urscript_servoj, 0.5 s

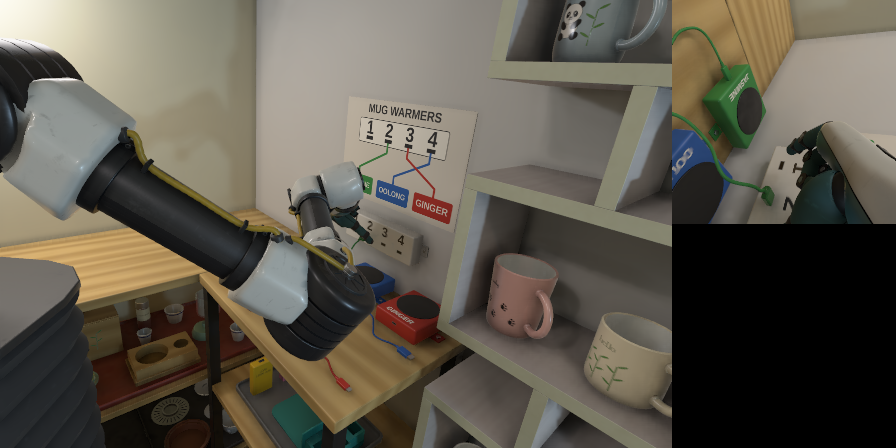R joints 6 55 103 35 -48 -33, 532 -522 149, 40 -57 -72, 82 57 1, 62, tips 15 -5 124, 15 101 125, 6 43 74, -10 40 66, -21 39 60. Torso joints 297. Base. Camera -296 -460 472, 94 -2 -35, 1 -100 8
servoj([0.1066, 0.9595, 1.8014, 0.6152, -0.8310, -0.5680])
rq_move(89)
set_thumb([0.015, -0.005, 0.124])
set_index([0.015, 0.101, 0.125])
set_middle([0.006, 0.043, 0.074])
set_ring([-0.010, 0.040, 0.066])
set_little([-0.021, 0.039, 0.060])
set_torso([0.297])
set_base([0.000, 0.000, 0.0000])

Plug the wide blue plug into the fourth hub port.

servoj([0.0876, 0.8667, 1.9958, 0.2955, -1.1470, -0.1273])
rq_move(75)
set_thumb([0.015, -0.009, 0.124])
set_index([0.015, 0.103, 0.125])
